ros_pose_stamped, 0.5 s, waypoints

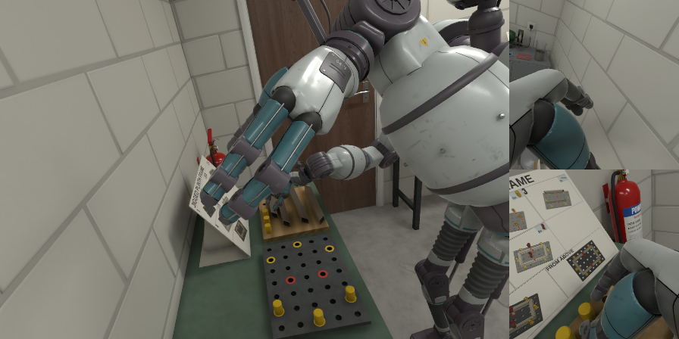R 665 -216 933, 64 30 -71, 42 -91 -1, 17, tips 21 32 153, 22 85 155, 8 54 93. L 708 501 1462, 81 -5 -59, -9 -99 -5, 119, tips 21 14 152, 30 -130 154, 6 -130 154. Base. Camera 676 799 1596, 3 -90 -44, -98 7 -19
right_pose: {position: {x: 0.6650, y: -0.2165, z: 0.9331}, orientation: {x: -0.903, y: -0.198, z: -0.371, w: 0.085}}
right_gripper: {position: 0.0171}
right_thumb: {thumb_x: 0.0215, thumb_y: 0.0320, thumb_z: 0.1534}
right_index: {index_x: 0.0225, index_y: 0.0849, index_z: 0.1551}
right_middle: {middle_x: 0.0084, middle_y: 0.0541, middle_z: 0.0930}
left_pose: {position: {x: 0.7077, y: 0.5011, z: 1.4618}, orientation: {x: -0.889, y: 0.054, z: -0.455, w: 0.002}}
left_gripper: {position: 0.1190}
left_thumb: {thumb_x: 0.0214, thumb_y: 0.0135, thumb_z: 0.1519}
left_index: {index_x: 0.0299, index_y: -0.1296, index_z: 0.1536}
left_middle: {middle_x: 0.0058, middle_y: -0.1301, middle_z: 0.1545}
base: {forward: 0.0000, left: 0.0000, turn_left: 0.000}

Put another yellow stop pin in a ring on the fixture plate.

right_pose: {position: {x: 0.6867, y: -0.2220, z: 0.9191}, orientation: {x: -0.903, y: -0.198, z: -0.371, w: 0.085}}
right_gripper: {position: 0.0178}
right_thumb: {thumb_x: 0.0216, thumb_y: 0.0308, thumb_z: 0.1525}
right_index: {index_x: 0.0223, index_y: 0.0846, index_z: 0.1551}
right_middle: {middle_x: 0.0084, middle_y: 0.0541, middle_z: 0.0931}
left_pose: {position: {x: 0.7087, y: 0.5003, z: 1.4619}, orientation: {x: -0.889, y: 0.054, z: -0.455, w: 0.002}}
left_thumb: {thumb_x: 0.0213, thumb_y: 0.0135, thumb_z: 0.1519}
base: {forward: 0.0001, left: -0.0004, turn_left: 0.000}
